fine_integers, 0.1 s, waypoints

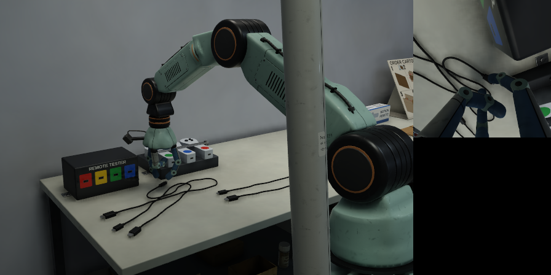R 611 56 40, -1 0 -100, 57 -82 -1, 31, tips 0 28 102, 18 11 146, -19 11 146. Base. Camera -467 661 525, 78 -56 -29, -58 -82 1
61051,5595,4015,-29934,-9361,106,3120,0,2828,10185,1836,1064,14635,-1851,1053,14614,0,0,0

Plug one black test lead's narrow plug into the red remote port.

61117,5590,3726,-30112,-8789,83,3087,0,2833,10264,1818,1096,14668,-1857,1069,14610,50,-32,-4
